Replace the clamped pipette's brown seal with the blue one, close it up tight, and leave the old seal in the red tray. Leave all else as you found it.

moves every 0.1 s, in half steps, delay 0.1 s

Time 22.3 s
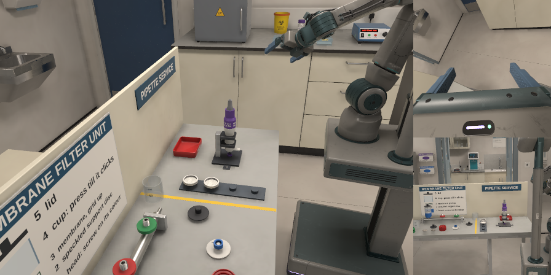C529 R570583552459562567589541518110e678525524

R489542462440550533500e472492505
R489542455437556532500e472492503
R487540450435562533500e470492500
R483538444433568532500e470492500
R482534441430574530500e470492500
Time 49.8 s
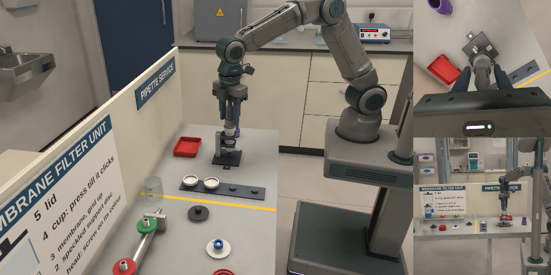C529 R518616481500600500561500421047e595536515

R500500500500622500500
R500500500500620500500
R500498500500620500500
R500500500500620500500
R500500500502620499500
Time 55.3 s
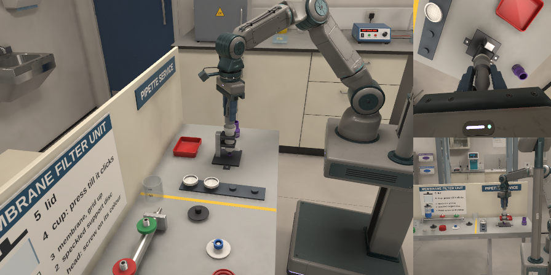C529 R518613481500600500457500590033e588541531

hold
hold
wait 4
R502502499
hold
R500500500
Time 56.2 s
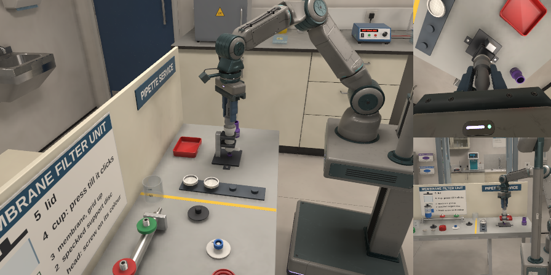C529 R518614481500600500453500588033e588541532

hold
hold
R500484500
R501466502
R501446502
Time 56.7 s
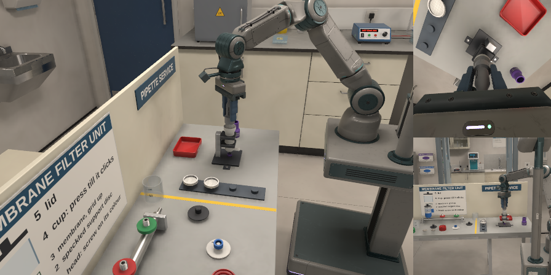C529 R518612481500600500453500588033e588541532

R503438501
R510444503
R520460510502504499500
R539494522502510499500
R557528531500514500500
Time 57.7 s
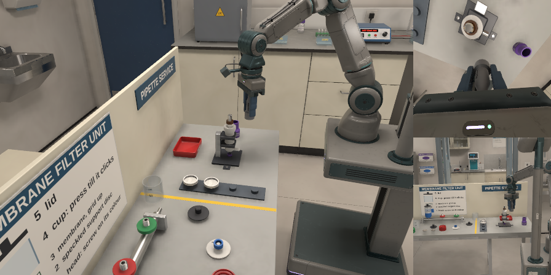C529 R537616491500600500471500596033e606530535

R549594525499524498500
R539594521500520500500
R530590515500516500500
R517572507500510500500
R507548502500506500500
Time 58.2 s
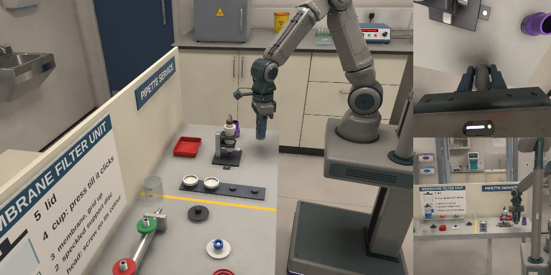C529 R547639496500600500489500599033e607530536

R500524500
hold
hold
hold
hold
R501510502
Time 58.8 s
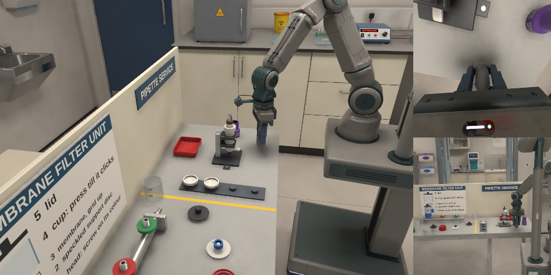C529 R547644496500600500491500600033e604531536

R501520502
R501526502
R500520500
hold
R500504500
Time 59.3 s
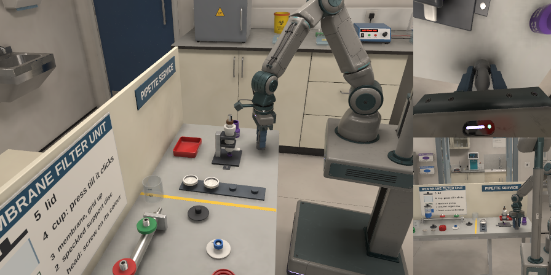C529 R547648496500600500491500600033e601533536

hold
hold
R500500500500500500523
hold
hold
hold
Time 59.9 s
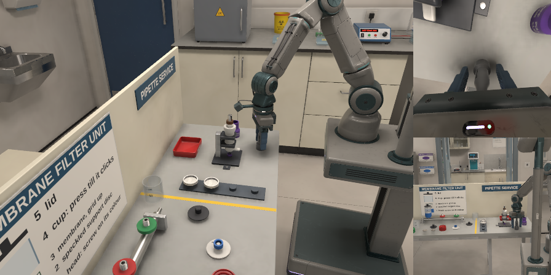C529 R547649497500600500491500600056e601533536

R500490500
R500472500
R500450500e537478491
R498430501499502504500e553472488
R492414494501506515497
R482406489502512529500
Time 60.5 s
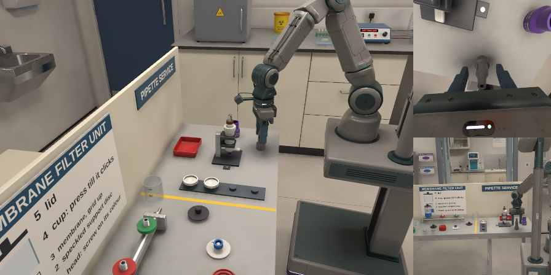C529 R547640496499600500491500600056e607529535

R469406479502516542500
R459414472502518550496
R452424466504520554492
R449432463504522554500
R446436455500520551500
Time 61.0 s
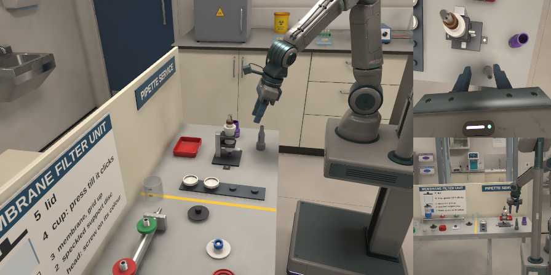C529 R539618491465594505505497600045e628522525

R441440452501518546500
R447448457500514538500
R460464465501510527500
R476478479501506515497
R489492491500502506500
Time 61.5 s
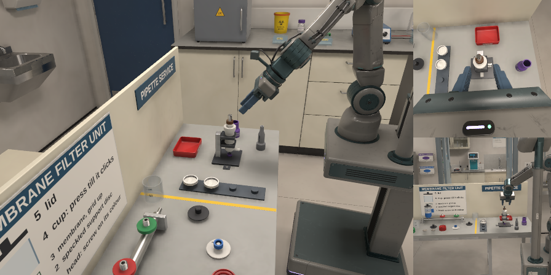C529 R527604481436575513520500598045e627522521

hold
hold
hold
hold
hold
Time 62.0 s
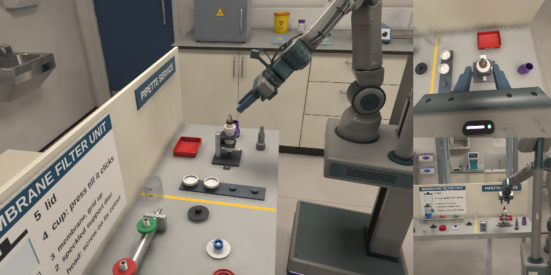C529 R525603480434573514521500598042e626522520

R494510502
R485522505500500500497
R475536507
R472540505
R472540505
R475536507500500500497
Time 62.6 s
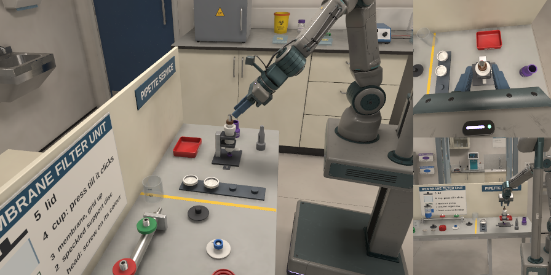C529 R521609481434574514521500598039e619524521

R479528505
R484520503
R491510503
R496504501
hold
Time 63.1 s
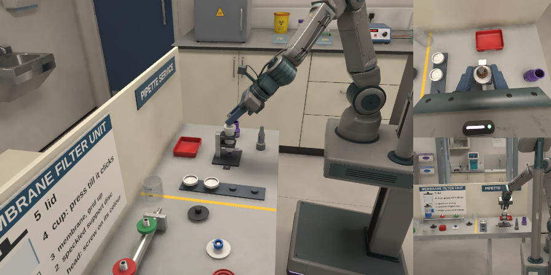C529 R516615482434574514521500598036e612526521

hold
R500500500500500500465
hold
hold
hold
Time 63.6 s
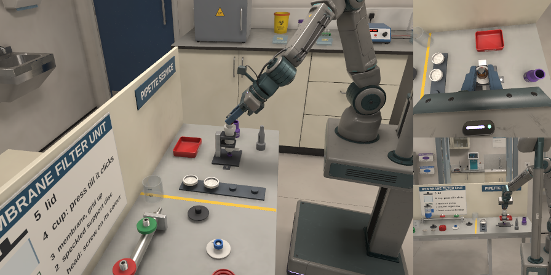C529 R516616482434574514521500598022e612527521

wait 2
R500482500
R500466500
R500448500
R500444500
R499440503
R491448505499500498500
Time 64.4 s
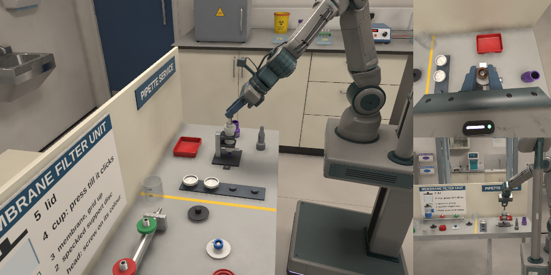C529 R516608482434574514521500598022e616525522

R469480515500500494500
R441518526498500488500
R421548534496500482500e407538532
R416562537495500479500
R414572538496500476500
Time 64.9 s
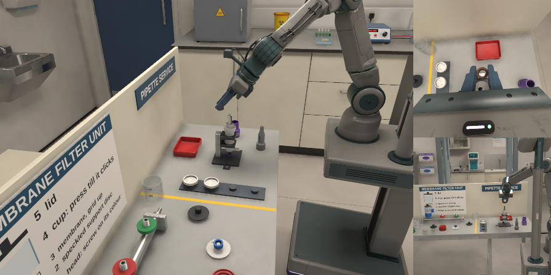C529 R506606486440579513520500598022e608528526

R417576537495500474500
R422576533494500477500
R428572531495500480500
R445556523498498488500
R461538516498498494500
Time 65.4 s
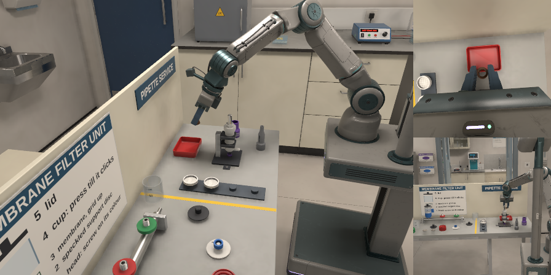C529 R486624496457590509520500598022e583546533

R482518508499500498500
hold
hold
hold
R500500500
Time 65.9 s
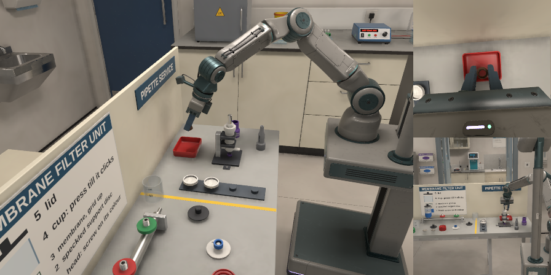C529 R481629498460591508520500598022e577551534

R496508499
R489522499
R481542500
R475560502
R477566501
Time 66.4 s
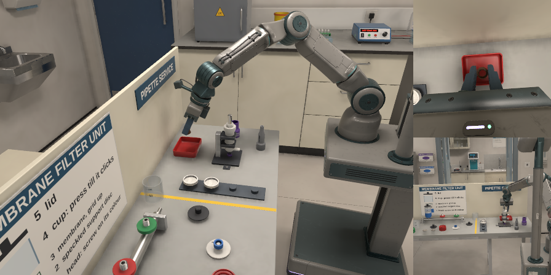C529 R478635498460591508520500598022e575554534

R485560501
R494548500
R498536501
R501524502
hold
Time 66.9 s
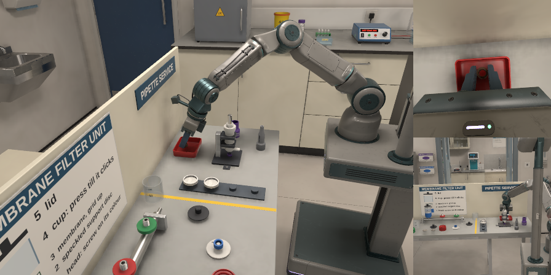C529 R475648498460591508520500598022e570561533

R500502500
hold
hold
R502500499500500500514
hold
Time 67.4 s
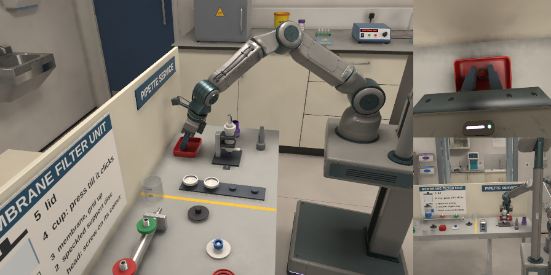C529 R475648498460591508520500598022e569561533

hold
hold
R500496500
R500480500
R500458500
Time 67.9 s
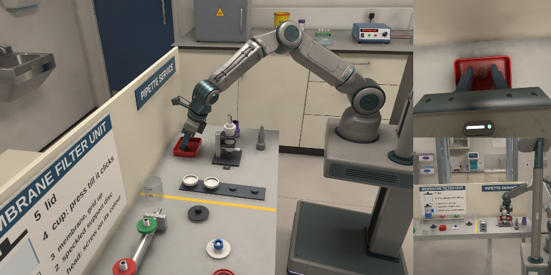C529 R475648498460591508520500598036e569561533

R502432493501498502500
R506416481499496503500
R515412457499492504500e525466493
R524416435498492507500e528466482
R530430414499490509500e528466469
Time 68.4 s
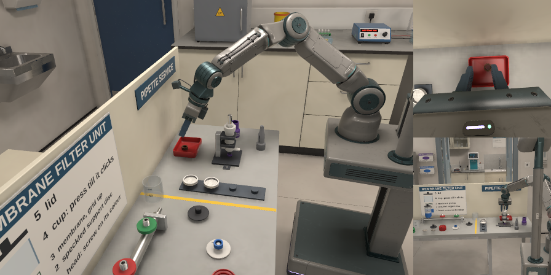C529 R477630492458590506516501599036e574555532

R535442404499488511500e526470464
R535452399499486511500
R537458398499486511503
R538464396499486511500
R539468391498484513500
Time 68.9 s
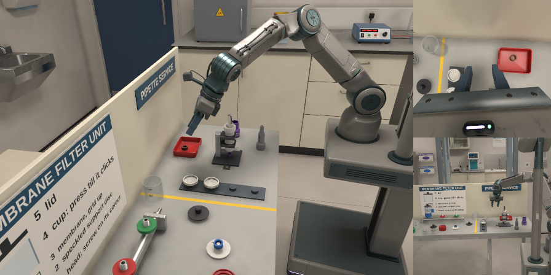C529 R485617468449586501506502600039e580548523

R537474392498484513500
R537476392498484513500
R539482391498484513500
R541486391498484513503
R541490391498484513500
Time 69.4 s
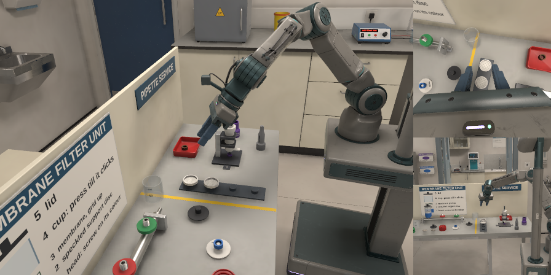C529 R495611440440580493492503600039e584545512

R540492389498484513504
R540498389500484513500
R541502391500484513500
R541508391498486511500
R541514393498486511500e499528441
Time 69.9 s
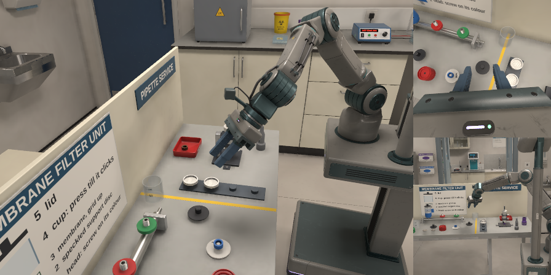C529 R504610413433573484478502597043e586547497

R540524393499488511500
R537536398499488511500
R533552412499490509500
R528564433498490507500
R516562461
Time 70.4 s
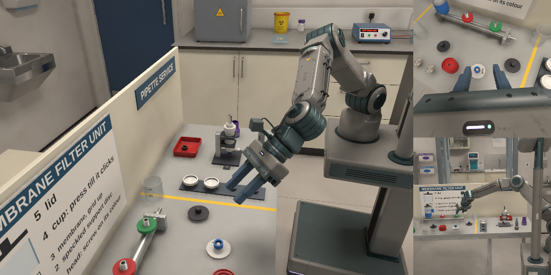C529 R513619388430567476468500595043e586556481

R507546483499496503500
R501524497
R501510502
hold
hold
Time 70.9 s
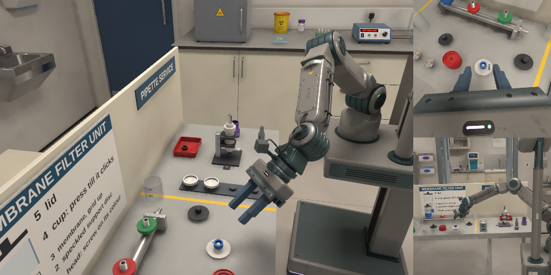C529 R514627384429566474466500594043e586560476

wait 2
R490510495
R478522491
R466538486
R459544486500500500496
R459548486
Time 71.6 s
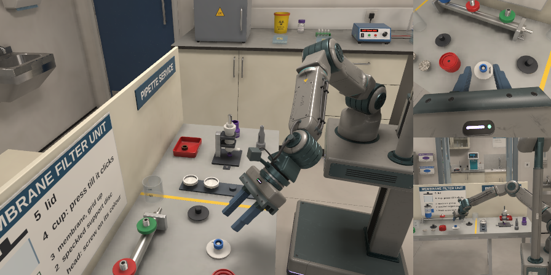C529 R509632382429566474466500594043e584564474

R462550488500500500497
R475544489
R485538494500500500497
R495530498
R498526501
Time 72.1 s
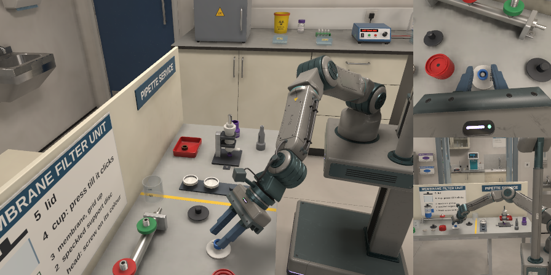C529 R503642380429566475466500594035e580575470

R500514500
hold
hold
R501500502500500500465
hold
hold
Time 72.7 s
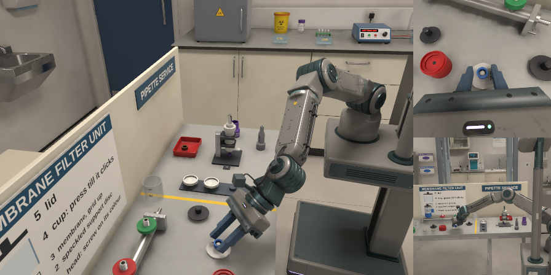C529 R502646380429566475466500594035e580577469

hold
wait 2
R500484500
R501466502e499486511
R501444508498502501500e501474516
R503434520500506500500e505464521
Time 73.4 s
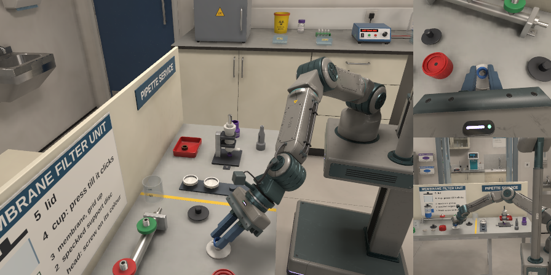C529 R502644380429566475466500594022e580576469

R508424542500508500500
R514422565500512500500
R515426588500514500500
R519438597500516500500
R519450604502518499500
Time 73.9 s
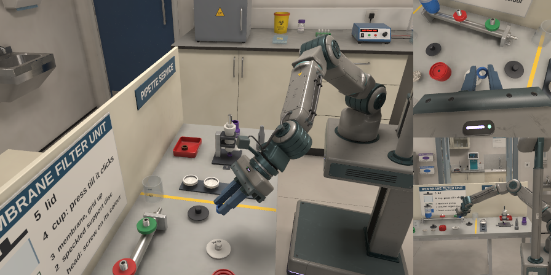C529 R505625392427565480473501596022e583560479

R520456607502518499500
R520460607502520499500
R522464609500520500500e538442561
R523468610500520500500
R522472613499520498500
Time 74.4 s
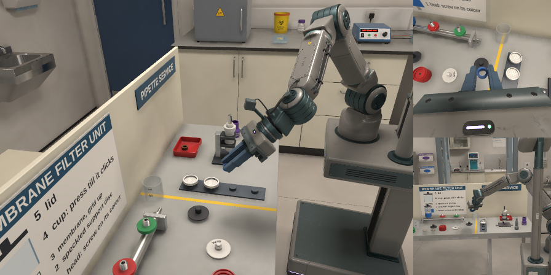C529 R511614418425565491489500599022e593543494

R522474613501522497500
R522476613502520499500
R522478613502520499500
R522478613500518500500
R524480612499518498500
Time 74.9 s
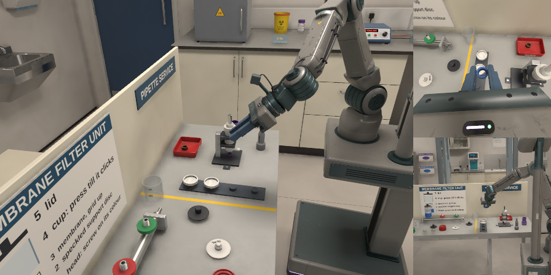C529 R517608446424565504506500600022e607531507

R524484612500516500500
R522486607502514499500
R519488597502512499500
R515490575
R512494553500504500500
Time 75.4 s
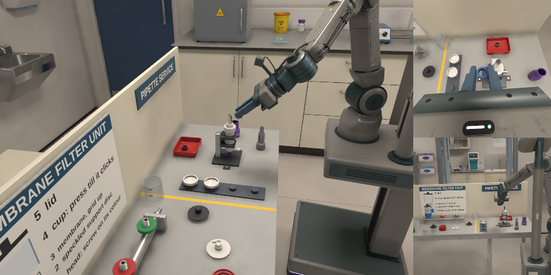C529 R523604473426565514519500598022e623523516

R505496528
R501500510500502500500
hold
hold
hold
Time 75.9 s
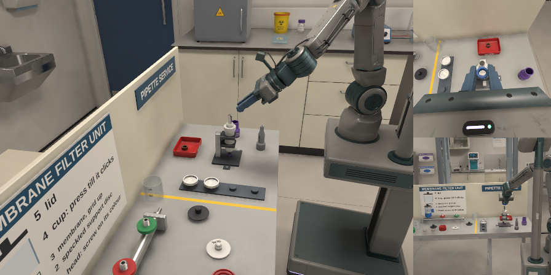C529 R524603480426565516521500598022e628522517

R482500504
R467504507
R456512509499500498500
R462518507
R476520504
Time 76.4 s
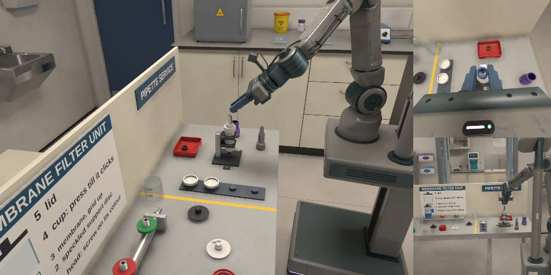C529 R518605481427566516521500598022e624523517

R491522503
R500526500
R503530501
R500536500
R500544500
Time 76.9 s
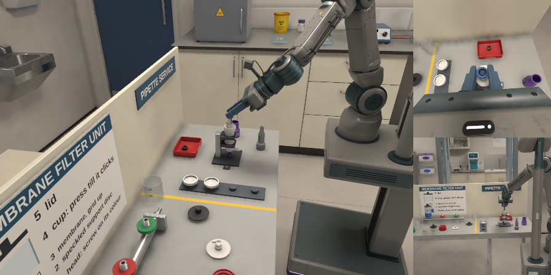C529 R516610482426565515521500598022e618525517

R500544500
R503540501
R503528501
hold
hold
